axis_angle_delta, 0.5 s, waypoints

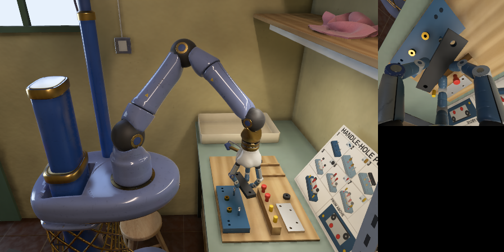R 466 -41 116, -1 1 -100, 98 22 -1, 34, tips 0 -31 147, 18 14 144, -17 14 145. Base. Camera 229 -823 744, 4 89 -45, 100 -5 -1

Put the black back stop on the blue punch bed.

position: -2.4 -2.0 -2.7; rotation: -0.03 0.07 -1.00 14.2; gripper: 2.0; thumb: 0.0 1.3 -0.4; index: -0.5 -0.7 -0.3; middle: 0.7 -0.8 -0.4
base: 0.0 0.0 0.0
